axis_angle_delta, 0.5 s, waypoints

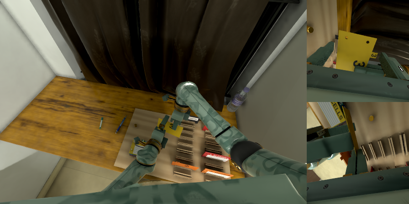R 388 -137 932, -27 16 -95, 83 -47 -31, 1. L 402 -89 921, 82 -48 -31, 26 -16 95, 106. Base. Camera 96 -7 1540, 60 -5 -80, -9 -100 0

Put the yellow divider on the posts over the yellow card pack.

right position: 0.0 0.0 0.0; rotation: -0.57 -0.42 0.70 0.6; gripper: 2.4
left position: 0.0 0.0 0.0; rotation: -0.97 0.23 0.01 0.5; gripper: 8.6
base: 0.0 0.0 0.0
